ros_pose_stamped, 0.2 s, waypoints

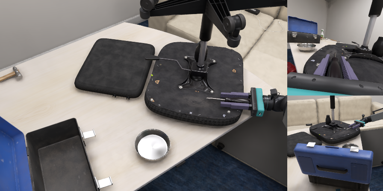R 740 -298 83, 69 72 -8, 73 -69 0, 44. Camera 239 413 1070, 56 -33 -76, -54 -84 -3
pose: {position: {x: 0.7400, y: -0.2976, z: 0.0833}, orientation: {x: -0.674, y: -0.289, z: -0.625, w: 0.269}}
gripper: {position: 0.0443}

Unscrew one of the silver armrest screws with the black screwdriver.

pose: {position: {x: 0.7401, y: -0.2967, z: 0.0826}, orientation: {x: -0.652, y: -0.280, z: -0.647, w: 0.278}}
gripper: {position: 0.0043}
